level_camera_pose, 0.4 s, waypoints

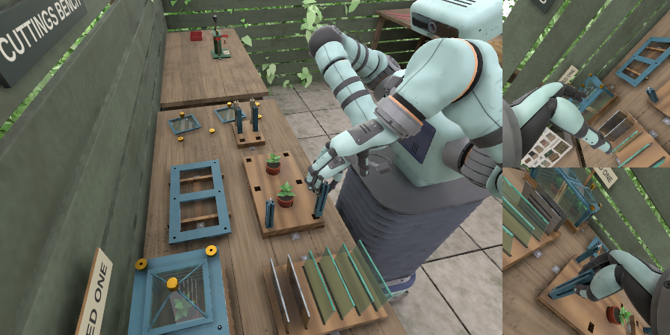R 196 533 464, 0 100 0, -98 0 -21, 15, tips 13 27 104, 20 54 105, 6 54 105. L 145 312 303, 0 100 0, 98 0 20, 81, tips 13 10 103, 18 -89 104, 3 -90 105. Base. Camera 690, -1 69 72, 100 1 0
R549633366500600500402500479015t500500500i500500500m500500500 L536578326500600500598500520081t500500500i500500500m500500500 B500500500

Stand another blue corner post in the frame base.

R549635366498600501403498477000t501512497i499493498m499494498
